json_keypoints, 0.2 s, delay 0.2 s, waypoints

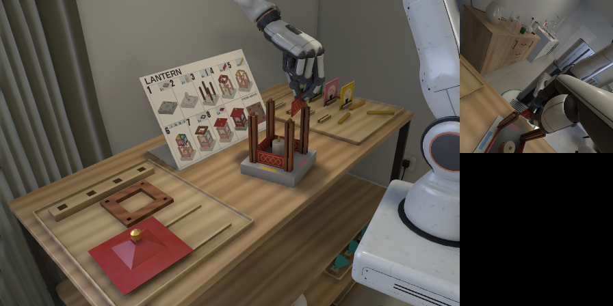R 449 -161 235, -7 5 -100, -100 -2 7, 0, tips 21 56 177, 34 75 178, 9 76 178, -14 61 79, -31 60 72. Base. Camera 70 710 585, 51 -71 -49, -83 -56 -6
{"arm": {"points": [457.1, -167.8, 355.0, 458.5, -161.1, 234.7, 438.6, -161.5, 236.1], "thumb": [21.5, 55.8, 176.5], "index": [34.1, 75.2, 178.2], "middle": [8.8, 76.4, 177.9], "ring": [-14.4, 60.9, 79.3], "little": [-31.3, 59.6, 72.3]}, "base": [0.0, 0.0, 0.000]}

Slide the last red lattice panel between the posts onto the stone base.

{"arm": {"points": [456.9, -168.4, 346.3, 458.6, -161.2, 226.1, 438.6, -161.6, 227.4], "thumb": [23.4, 71.9, 170.1], "index": [31.5, 66.2, 174.6], "middle": [8.1, 69.3, 173.6], "ring": [-14.9, 60.7, 79.7], "little": [-30.6, 59.2, 72.6]}, "base": [-0.3, -0.1, 0.001]}
